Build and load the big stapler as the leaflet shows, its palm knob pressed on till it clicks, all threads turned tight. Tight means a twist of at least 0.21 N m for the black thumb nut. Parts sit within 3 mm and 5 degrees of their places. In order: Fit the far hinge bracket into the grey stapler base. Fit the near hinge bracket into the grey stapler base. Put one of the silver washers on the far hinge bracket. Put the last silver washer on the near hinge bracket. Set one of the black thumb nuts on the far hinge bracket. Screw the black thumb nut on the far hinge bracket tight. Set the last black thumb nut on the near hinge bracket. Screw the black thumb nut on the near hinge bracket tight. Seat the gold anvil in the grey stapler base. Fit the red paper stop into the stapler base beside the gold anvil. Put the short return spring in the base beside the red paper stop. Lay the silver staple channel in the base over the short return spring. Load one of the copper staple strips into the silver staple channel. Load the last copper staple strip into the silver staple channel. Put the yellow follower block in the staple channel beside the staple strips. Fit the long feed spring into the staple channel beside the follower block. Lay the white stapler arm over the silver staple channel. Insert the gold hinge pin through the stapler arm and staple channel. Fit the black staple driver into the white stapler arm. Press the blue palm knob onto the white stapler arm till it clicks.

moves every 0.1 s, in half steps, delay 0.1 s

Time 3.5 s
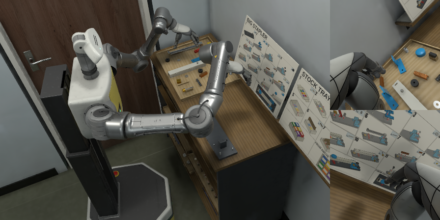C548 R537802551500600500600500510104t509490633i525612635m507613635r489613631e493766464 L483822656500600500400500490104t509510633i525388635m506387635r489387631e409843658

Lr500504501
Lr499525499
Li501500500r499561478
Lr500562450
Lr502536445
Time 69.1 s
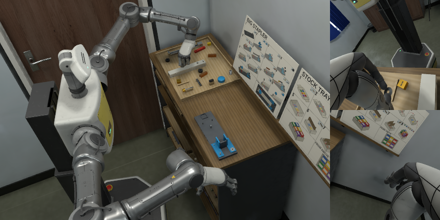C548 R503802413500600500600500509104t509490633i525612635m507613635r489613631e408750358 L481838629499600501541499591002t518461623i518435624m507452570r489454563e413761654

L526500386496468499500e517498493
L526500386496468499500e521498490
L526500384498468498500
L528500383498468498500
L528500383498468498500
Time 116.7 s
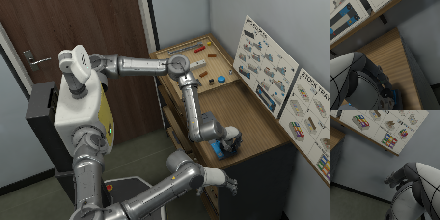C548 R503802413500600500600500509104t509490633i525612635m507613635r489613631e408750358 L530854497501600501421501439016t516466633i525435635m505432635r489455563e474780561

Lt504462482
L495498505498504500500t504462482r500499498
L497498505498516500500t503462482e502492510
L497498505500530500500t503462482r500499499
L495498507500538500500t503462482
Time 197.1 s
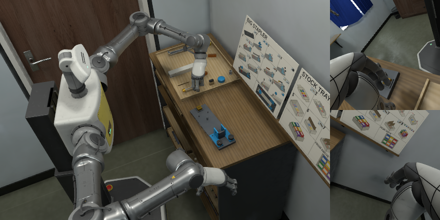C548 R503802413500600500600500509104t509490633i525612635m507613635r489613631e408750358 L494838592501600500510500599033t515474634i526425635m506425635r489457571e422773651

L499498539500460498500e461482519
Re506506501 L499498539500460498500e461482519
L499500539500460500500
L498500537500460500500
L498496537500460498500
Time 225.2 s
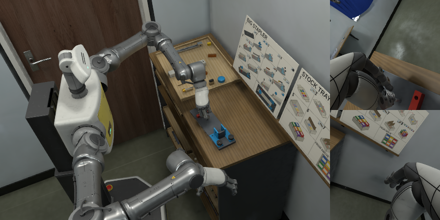C548 R503802413500600500600500509104t509490633i525612635m507613635r489613631e408750358 L502849547526597498507500600008t516462634i526439636m507437635r488453560e439784640

Lt499486495
Lt499486496
L499500504t499486496
Lt499486496
Lt499486495
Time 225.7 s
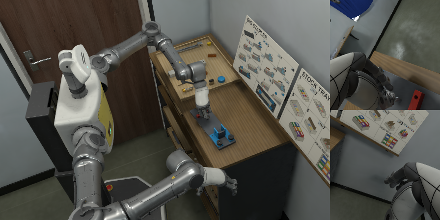C548 R503802413500600500600500509104t509490633i525612635m507613635r489613631e408750358 L502849548526597498507500600008t516462634i526439636m507437635r488453560e439784640

Lt499486495
Lt499486495
Lt499486496
L500500502501500504500t499486496
L502502502500500510500t499486496
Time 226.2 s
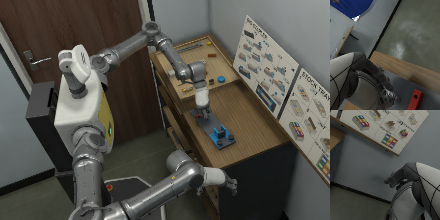C548 R503802413500600500600500509104t509490633i525612635m507613635r489613631e408750358 L502849548525597498507500600008t516462634i526439636m507437635r488453560e439784640

L505502503500500512500t499486495
L505504503500500512500t499486495
L502506502t499486495e512496490
L498508500t499486496
L498510502t499487496
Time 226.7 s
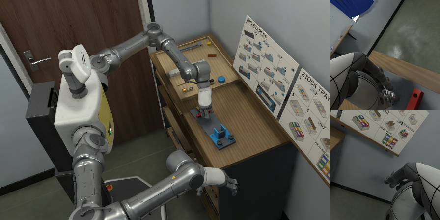C548 R503802413500600500600500509104t509490633i525612635m507613635r489613631e408749358 L503850548517598498507501600008t516462634i526439636m507437636r488453560e442783637

L496514503t499487496
L496518503t499486496
L496520503t499486495
L498518502t499486495
L498512500t499486495
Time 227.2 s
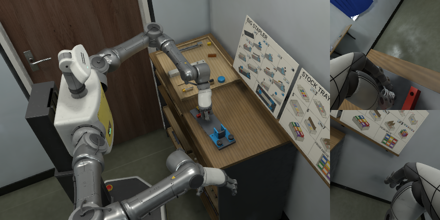C548 R503802413500600500600500509104t509490633i525612635m507613635r489613631e408750358 L503854549517598499507500600008t516463634i526439635m507437635r488453560e442785637

L498508498t499486495
Lt498486495
Lt499485495
Lt499485495m499506498
L500502498t499485495
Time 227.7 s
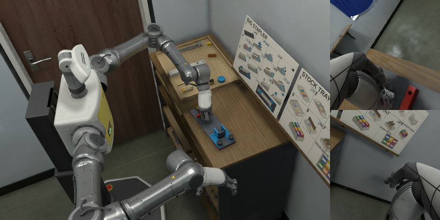C548 R503802413500600500600500509104t509490633i525612635m507613635r489613631e408750358 L503855549517598499507500600008t516463634i526440635m507438635r488453560e442786637

L498498500t498485495
Lt498485495m500505498
Lt498485495
Lt498485495i499505498
Lt498485495
L498498500t498485495
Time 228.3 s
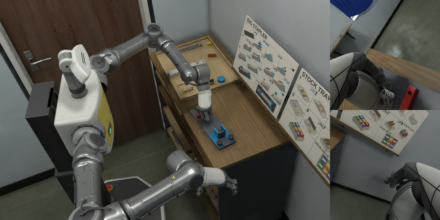C548 R503802413500600500600500509104t509490633i525612635m507613635r489613631e408750358 L503854549517598498507500600008t516463634i526440635m506438635r488453560e442785637

Lt498485495
Lt498485495
Lt498485495
Lt498490497i499503499m500504498
L498502498t499497499i500501499m500501499
L500502498t500501500i500499500m500499500
L500502498
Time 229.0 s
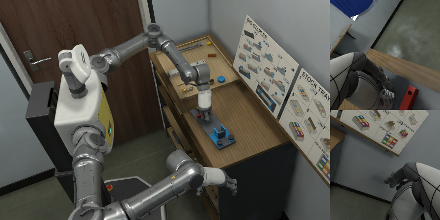C548 R503802413500600500600500509104t509490633i525612635m507613635r489613631e408750358 L503855548517598498507500600010t516465634i526439635m506437635r488453560e442786637

Li500499500m500499500
Lt500500499i500499500m500498500
Lt500502499i500496500m500496500
Lt499506500i500490500m500492500r500502503
Lt499508500m500493500r500501505
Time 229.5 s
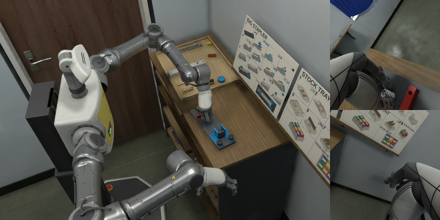C548 R503802413500600500600500509104t509490633i525612635m507613635r489613631e408750358 L503855548517598498507500600019t515468634i526434635m506432635r488454561e442786637

Lt499505500r501501506
Lt500501500i499498500r501501506
Lt500498500r500501505
Lr500501504
hold
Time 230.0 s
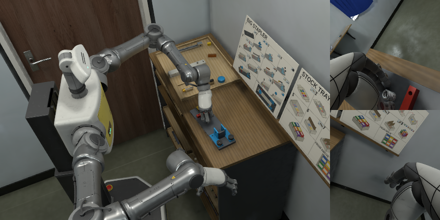C548 R503802413500600500600500509104t509490633i525612635m507613635r489613631e408749358 L503855548517598498507500600027t515472634i525428635m506428635r489456570e442786637

L498492502r500501501
L498470502
L497446505500496500500
L495438515500484502500
L495442527500470502500
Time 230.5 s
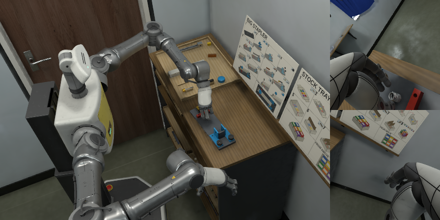C548 R503802413500600500600500509104t509490633i525612635m507613635r489613631e408749358 L503845550517599500500500600027t515471634i525428635m506428635r489457571e440781639

L493456540498462502500
L491466550498460502500
L490478559498460502500
L489484561500460500500
L489492561500460500500
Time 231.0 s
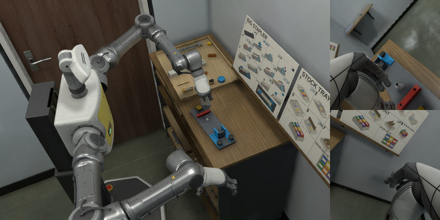C548 R503802413500600500600500509104t509490633i525612635m507613635r489613631e408750358 L501839562515599504468501595027t515471634i525428635m506428635r489457571e429775648

L489494561500458502500
L491498561498460502500
L491498561498460502500e456492524
L491498563500460500500e455492522
Re506508499 L489500563500460502500e458494518
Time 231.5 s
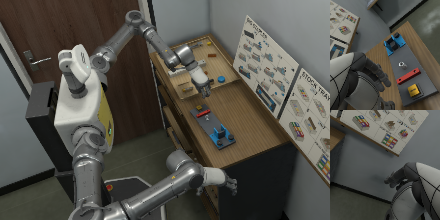C548 R503802413500600500600500509104t509490633i525612635m507613635r489613631e408750358 L499838578511599508436501577027t515471634i525428635m506428635r489457571e416773654

L489500561498460502500
L491498561498460500500
L491500561500460500500
L489500563500460500500
L489498563498460500500
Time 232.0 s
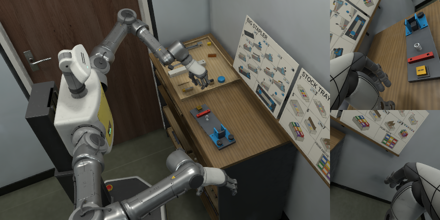C548 R503802413500600500600500509104t509490633i525612635m507613635r489613631e408750358 L497838594507599510413501550027t515471634i525428635m506428635r489457571e405772658

L489498561498460502500
L491498563500458502500
L491500561500458500500
L491500563498460500500
L489500561498460500500
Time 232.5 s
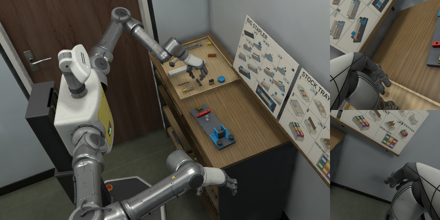C548 R503802413500600500600500509104t509490633i525612635m507613635r489613631e408750358 L495838611501600509401500512027t515471634i525428635m506428635r489457571e397770660

L489498563500460500500
L489498561500460500500
L491498561500460500500
L491498563498460500500
L491498563498460498500e492488499
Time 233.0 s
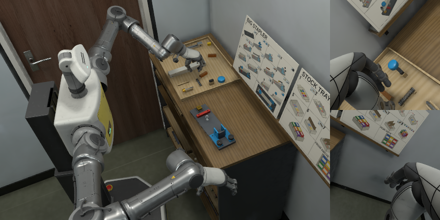C548 R503802413500600500600500509104t509490633i525612635m507613635r489613631e408750358 L493838626498600508402500480027t515471634i525428635m506428635r489457571e393768661

L489500561500460498500
L489498561500460500500
L489498561500460500500
L489498563500460500500
L489500563500460498500
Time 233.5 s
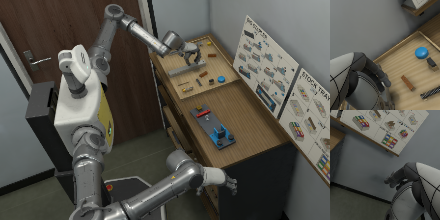C548 R503802413500600500600500509104t509490633i525612635m507613635r489613631e408750358 L490838641497600506415500447027t515471634i525428635m506428635r489457571e390766661

L489498561500460498500
L489498561500460498500
L489498561500460500500
L489498563500460500500
L491498561500460498500
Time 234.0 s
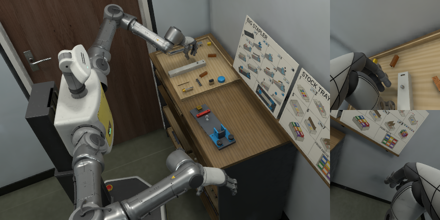C548 R503802413500600500600500509104t509490633i525612635m507613635r489613631e408750358 L488838657496600503440500420027t515471634i525428635m506428635r489457571e390766661

L489498561500460498500
L489500561500458498500
L489498561500460498500
L489498561500460498500
L489498561502460498500e518510499
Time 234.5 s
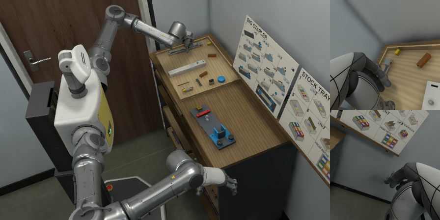C548 R503802413500600500600500509104t509490633i525612635m507613635r489613631e408750358 L486838673497600500472499404027t515471634i525428635m506428635r489457571e392768661

L489502561502460500500e522512498
L489504561502460500500e526514495
Re504510501 L489510561502460498500
L490512557502460498500
L491520552502460498500
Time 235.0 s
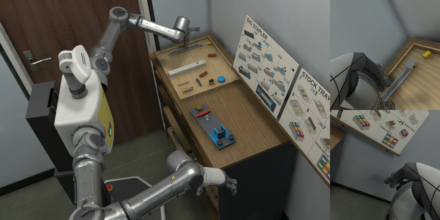C548 R503802413500600500600500509104t509490633i525612635m507613635r489613631e408750358 L483840690499600499511500401027t515471634i525428635m506428635r489457571e397770660

L490534546502462498500
L494538534502470500500
L495538519502480500500
L497524507
hold
